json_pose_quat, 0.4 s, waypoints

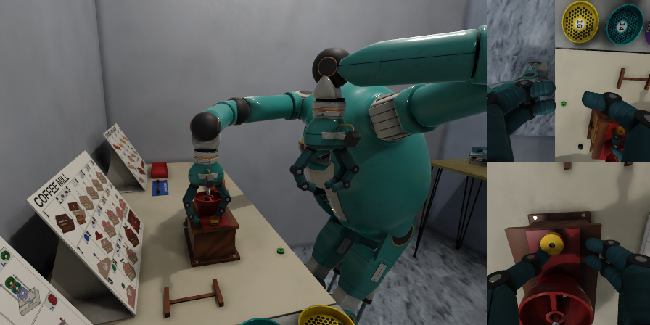R 524 121 125, 0 0 -100, 100 1 0, 43, tips 0 -32 146, 12 29 146, -12 29 146. L 327 341 253, 0 0 -100, 100 1 0, 28, tips 0 23 129, 12 -22 130, -12 -22 130. Base. Camera 631 816 442, -28 -93 -24, -96 28 2
{"right": {"position": [0.524, 0.121, 0.125], "rotation": [0.001, 0.704, 0.710, 0.000], "gripper": 0.043, "thumb": [0.000, -0.032, 0.146], "index": [0.012, 0.029, 0.146], "middle": [-0.012, 0.029, 0.146]}, "left": {"position": [0.327, 0.341, 0.253], "rotation": [0.000, -0.705, -0.710, -0.003], "gripper": 0.028, "thumb": [0.000, 0.023, 0.129], "index": [0.012, -0.022, 0.130], "middle": [-0.012, -0.022, 0.130]}, "base": [0.000, 0.000, 0.000]}

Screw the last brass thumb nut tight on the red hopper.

{"right": {"position": [0.523, 0.140, 0.125], "rotation": [0.001, 0.704, 0.710, 0.002], "gripper": 0.031, "thumb": [0.000, -0.030, 0.145], "index": [0.012, 0.028, 0.146]}, "left": {"thumb": [0.000, 0.023, 0.130], "index": [0.012, -0.023, 0.130]}}
